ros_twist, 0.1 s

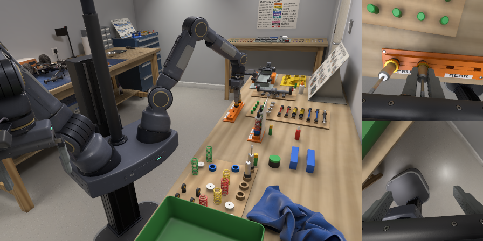R 310 -378 255, 0 1 -100, -39 -92 -1, 110. L 195 639 69, 0 0 -100, 31 -95 0, 16. Base. Camera 854 -449 589, -64 62 -45, 72 69 -7

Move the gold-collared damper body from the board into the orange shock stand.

right_twist: {linear: {x: 0.000, y: 0.000, z: 0.000}, angular: {x: 0.00, y: 0.00, z: 0.00}}
right_gripper: {position: 0.110}
left_twist: {linear: {x: 0.000, y: 0.000, z: 0.000}, angular: {x: 0.00, y: 0.00, z: 0.00}}
left_gripper: {position: 0.030}
cmd_vel: {linear: {x: 0.000, y: 0.000}, angular: {z: 0.00}}
